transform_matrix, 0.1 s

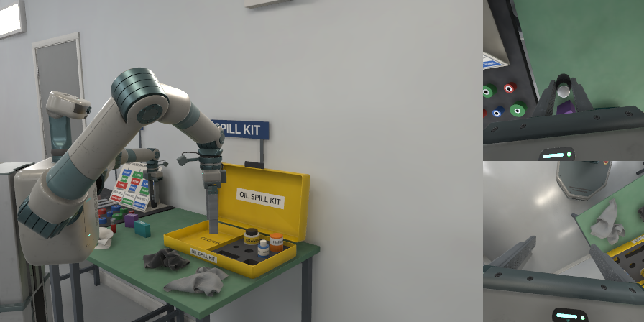R 504 -133 322, 0 0 -100, 0 100 0, 128. L 243 962 124, 0 0 -100, 64 -77 0, 35. Base. Camera 436 -1297 697, 13 98 -16, 99 -14 -1
right matrix: -1.000 0.001 -0.002 0.504 0.001 1.000 -0.002 -0.133 0.002 -0.002 -1.000 0.322; gripper: 0.128
left matrix: 0.765 0.644 0.000 0.243 0.644 -0.765 0.003 0.962 0.002 -0.002 -1.000 0.124; gripper: 0.035
base: 0.000 0.000 0.000

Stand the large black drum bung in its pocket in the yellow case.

right matrix: -1.000 0.001 -0.001 0.505 0.001 1.000 -0.001 -0.133 0.001 -0.001 -1.000 0.322
left matrix: 0.765 0.644 -0.001 0.257 0.644 -0.765 0.000 0.942 0.000 -0.001 -1.000 0.164; gripper: 0.030
